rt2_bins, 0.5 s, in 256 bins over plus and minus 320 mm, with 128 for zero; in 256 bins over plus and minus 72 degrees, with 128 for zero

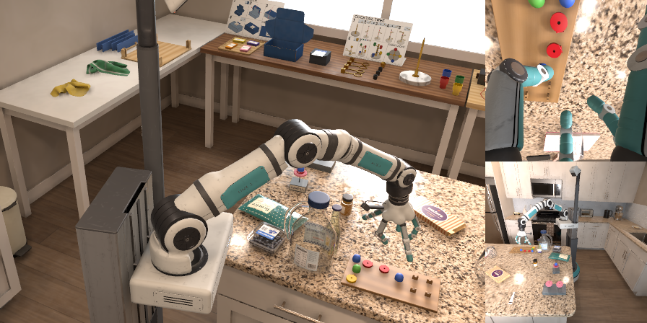R 668 393 145, 14 7 -99, 82 55 16, 63, tips 0 -39 147, 113 -37 129, 23 31 146, -23 32 146, -111 -36 131. Base. Camera 341 -970 1204, -11 84 -52, 99 16 4

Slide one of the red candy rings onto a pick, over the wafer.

0 122 124 96 122 140 129 153 128 128 128 128 128 128 128 128 128 128 128 128 128 128 128 128 128 128
